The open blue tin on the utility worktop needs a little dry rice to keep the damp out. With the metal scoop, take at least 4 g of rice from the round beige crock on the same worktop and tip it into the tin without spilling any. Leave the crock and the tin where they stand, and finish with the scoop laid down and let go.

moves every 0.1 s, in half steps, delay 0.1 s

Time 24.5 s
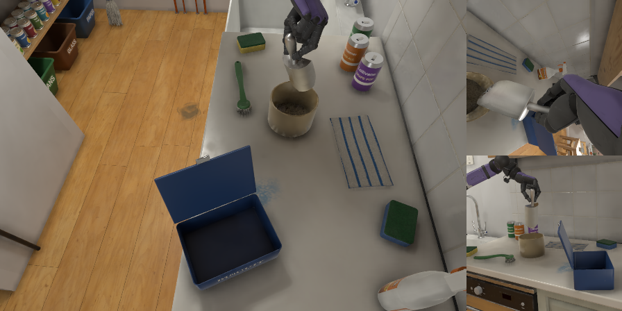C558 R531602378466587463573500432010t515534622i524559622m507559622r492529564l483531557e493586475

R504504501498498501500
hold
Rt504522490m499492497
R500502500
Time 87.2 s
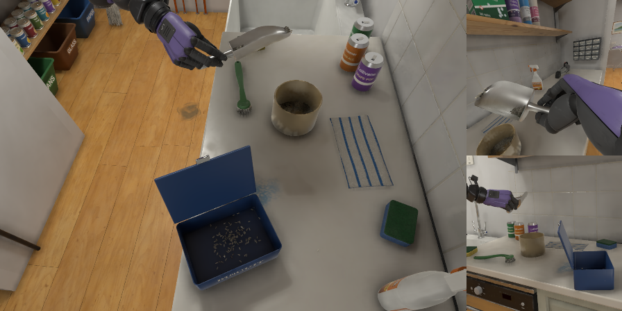C558 R490605378577563503520479404010t515533622i523558622m506558622r492529564l483531557e433602471

B525500500
Rm500493497 B536500500
B545500500
B553501500
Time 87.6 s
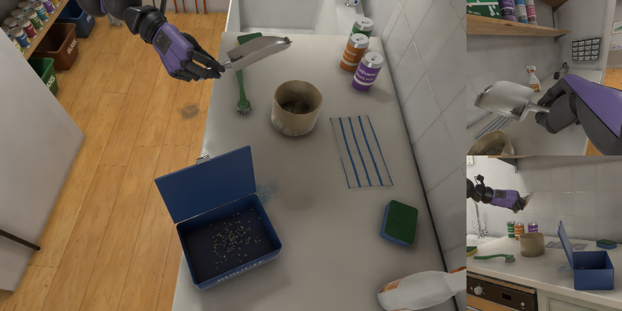C558 R488605367577563502520479404010t515533622i523558622m506558622r492529564l483531557e432602462

B560501500
B566500500
B569500500
B570501500
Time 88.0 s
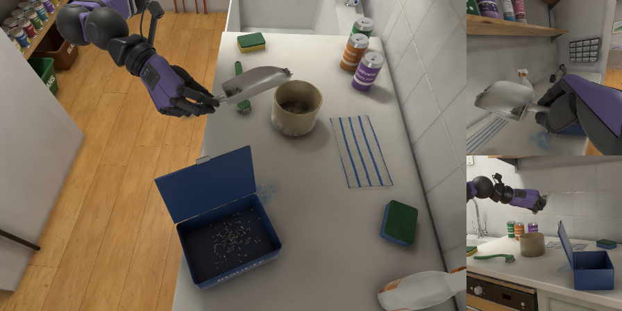C558 R486605342577563502520479404010t515533622i523558622m506558622r492529564l483531557e430602438

B570501500
B568501500
B564500500
B558500500
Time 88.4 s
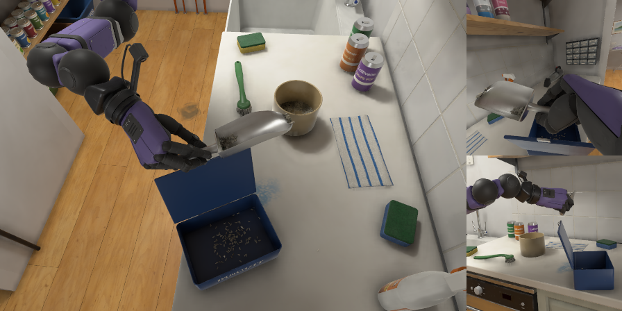C558 R484604313577563502520479404010t515533622i523558622m506558622r492529564l483531557e428602409

B551501500
B543501500
B533500500
B523500500
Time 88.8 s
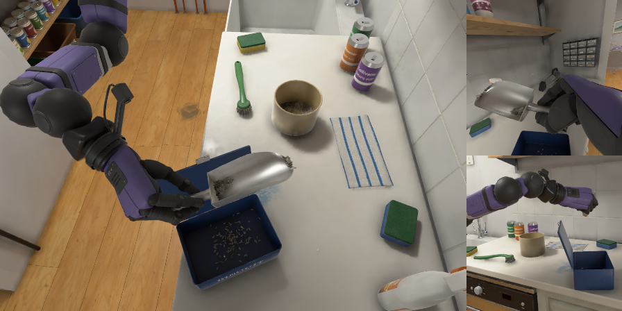C558 R482604292577563503520479404010t515533622i523558622m506558622r492529564l483531557e426602387

B512500500
hold
hold
hold
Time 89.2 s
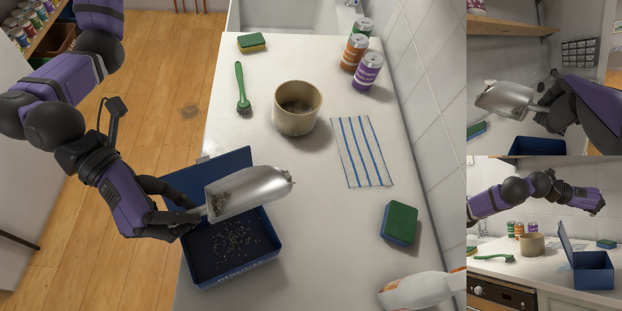C558 R481605288577563503520479404010t515533622i523558622m506558622r492529564l483531557e425602380

hold
hold
R488516495
R475536489
R461560483497502499500
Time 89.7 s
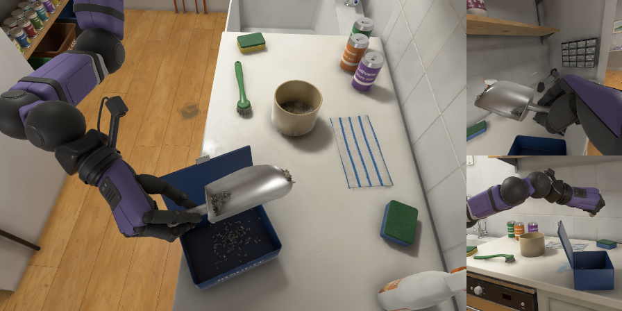C558 R481605288577563503520479404010t515533622i523558622m506558622r492529564l483531557e425602381

R453572479496502499500
R445586480497504503500
R439590480497506505500
R436592485499506509500
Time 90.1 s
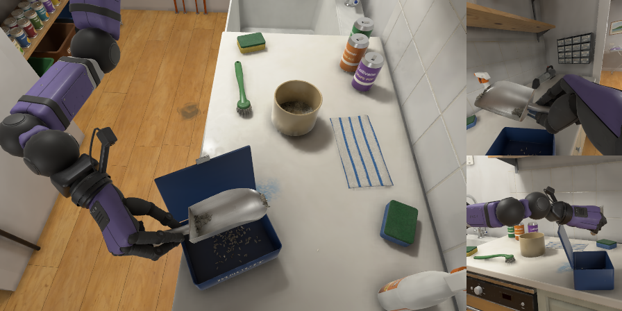C558 R471620284577564500519477405010t515534622i523558622m506558622r492529564l483531557e421603382

R434584490499506511500t505521491m499492496
R443564491494506515500
R456542493489504518500
R479510494480500523500
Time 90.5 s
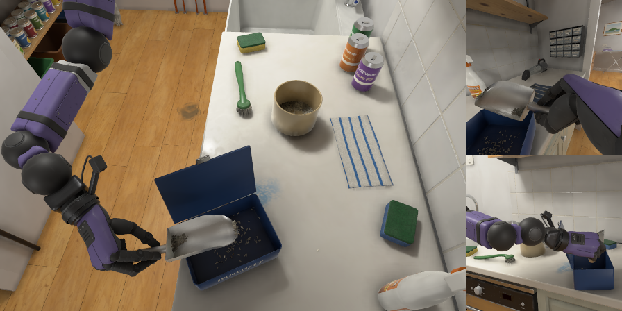C558 R458637281572569496517476404010t515534622i523558622m506558622r492529564l483531557e417602383

R496482495475498527500
R513470500473496528500
R515470501473496528500
R518470505473496528500
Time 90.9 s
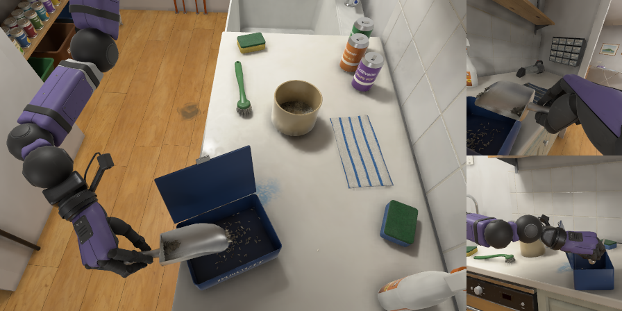C558 R455637280559580484523465409010t515534622i523559622m506558622r492529564l483531557e419606387

R519470506473498528500
R520474510473498526500
R523476512473496526500
R526478515471496526500
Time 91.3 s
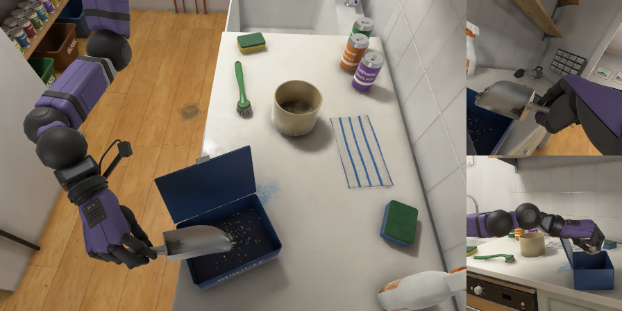C558 R459631281542585469533454418010t515534622i523559622m506558622r492529564l483531557e424612394

R526478515471496526500
R524486515471492520500
R518490509468486512500
R511498507468482506500t503521492m500493497
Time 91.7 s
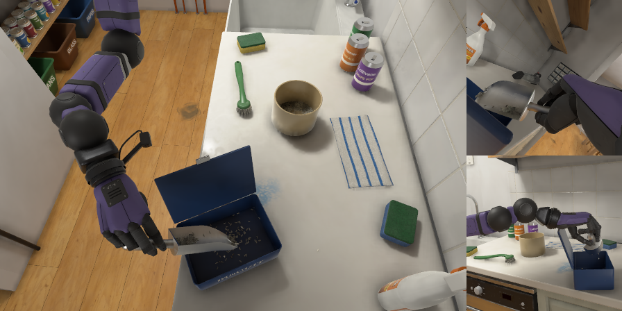C558 R463627283528584453546445430010t515534622i523559622m506558622r492529564l483531557e428616401

R506500504467480502500
R503502503466478500500
R503502503468476500500
R503502503468478500500
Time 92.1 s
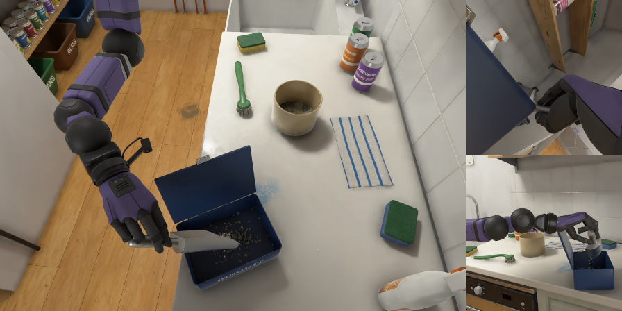C558 R465626284533572439556433452010t515533622i523558622m506558622r492529564l483531557e427617403

R503502503468478500500
R504504505468476500500
R503504503469476502500
R503506503471478501500
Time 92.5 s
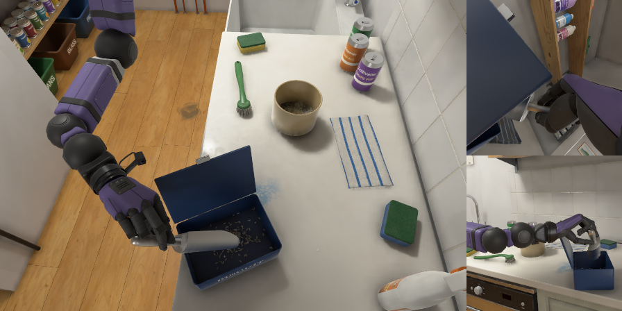C558 R466626284543557430562425478010t515534622i523558622m506558622r492529564l483531557e424615399

R501504504475482500500
R501502502479486500500
R501502502485488501500
R501502502492492501500
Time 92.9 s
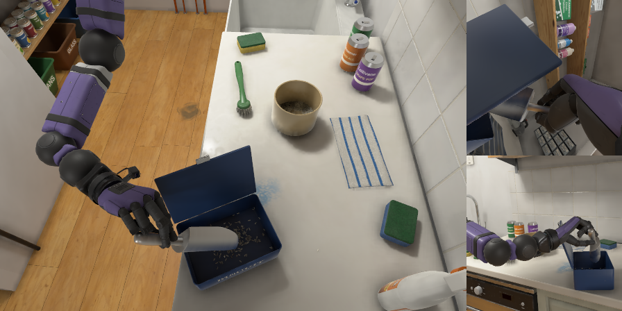C558 R467627285552543427564424501010t515534622i523558622m506558623r492529564l483531557e420609390

R500500500
hold
hold
hold
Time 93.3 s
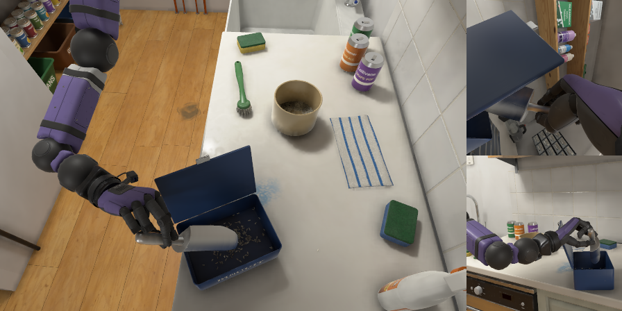C558 R467627285555541427565424506010t515534622i523558622m506558623r492529564l483531557e418606387

hold
hold
hold
R501498502
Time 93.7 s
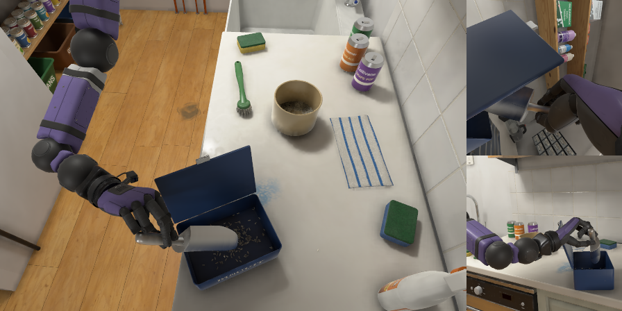C558 R467627285555541427565424506010t515534622i523558622m506558623r492529564l483531557e418606387

hold
hold
hold
R502482487
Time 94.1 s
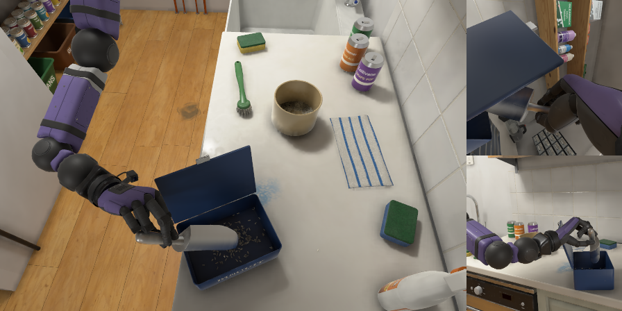C558 R467627285555541427565424506010t515534622i523558622m506558623r492529564l483531557e419606387

R503470478
R501488491
R498518513
R498510507
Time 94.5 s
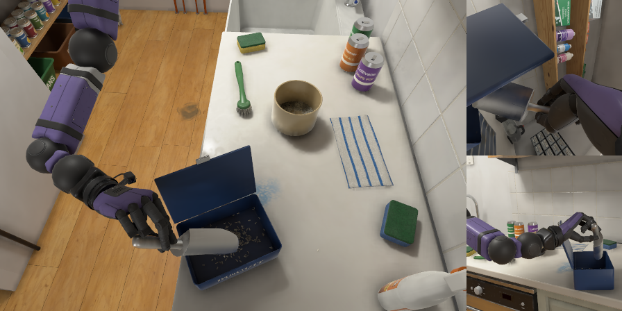C558 R468623282555541427565424506010t515534622i523558622m506558623r492529564l483531557e419605385

R501480485
R500490494
R497522518
R497528522
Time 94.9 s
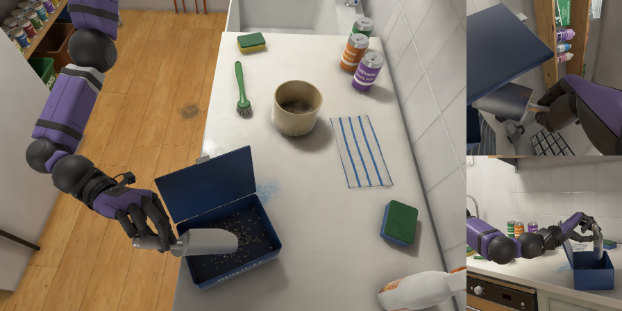C558 R468623282555541427565424506010t515534622i523558622m506558623r492529564l483531557e419605385

hold
hold
hold
hold
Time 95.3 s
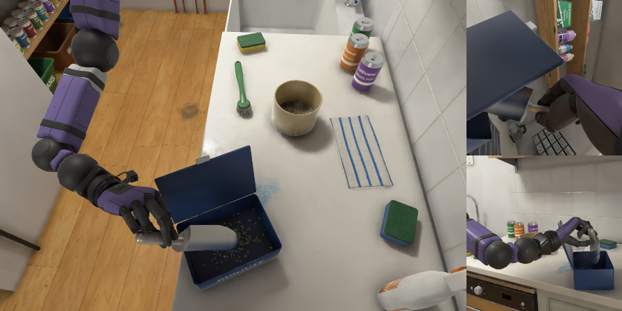C558 R467627285555541427565424506010t515534622i523558622m506558623r492529564l483531557e419606387

R497492497506504498500
R492482496512510498500
R491474497516514497500
R488464495520518498500
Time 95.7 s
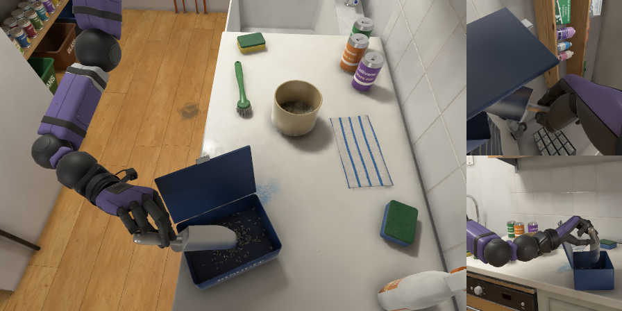C558 R466625285553544427564423501010t515534622i523558622m506558623r492529564l483531557e420609390

R487458492527520498500
R489456493528522497500
R496454493527522500500
R511454496527518504500
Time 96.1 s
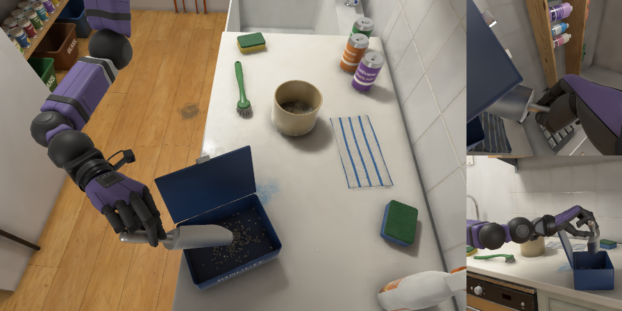C558 R464618283544556429562424479010t515534622i523558622m506558623r492529564l483531557e423614398

R546458506521506512500
R581464516515494520500
R600468522509488527500
R602472523507486529500t505521491m500491496
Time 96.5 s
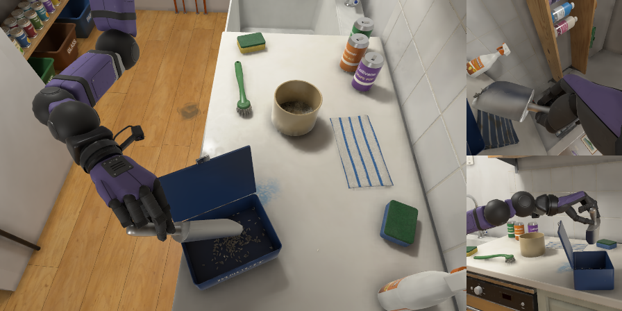C558 R472610285535569437566434464010t514534622i523558622m506558623r492529564l483531557e427614397

R601474526505484528500
R601474526505484528500
R602476528504484526500
R602476530504484526500
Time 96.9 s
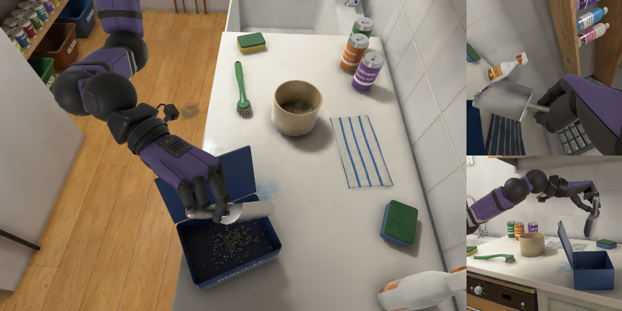C558 R493605290525578443582451469010t515534622i523559622m507558623r492529564l483531557e436610390

R601478532504486526500
R599476533504486526500
R592478531504488524500
R581480528503488522500
